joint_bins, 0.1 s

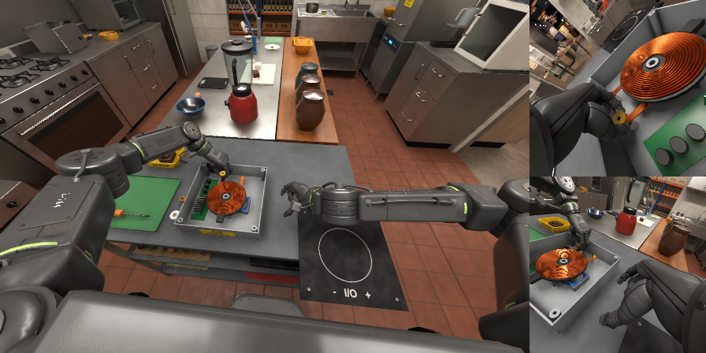R joints 78 46 -103 135 27 -57 106, 403 -25 153, -6 43 -90, 99 16 1, 40, tips 12 3 105, 13 75 105, 5 36 62, -8 34 55, -17 33 50. L joints 73 38 -95 54 128 -66 -93, 569 226 61, -1 0 -100, 8 100 0, 16, tips 15 -25 104, 20 -54 105, 5 -54 104, -9 -36 47, -18 -35 43. Torso joints 820. Base. Head 6 51. Camera 128 7 623, 62 6 -78, 10 -99 0

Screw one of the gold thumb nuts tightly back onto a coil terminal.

128 128 128 128 128 128 128 126 128 128 128 128 128 128 128 128 128 128 128 128 128 128 128 128 129 128 129 128 129 128 7 130 136 131 129 124 130 128 125 129 128 128 128 128 128 128 128 128 128 128 128 128
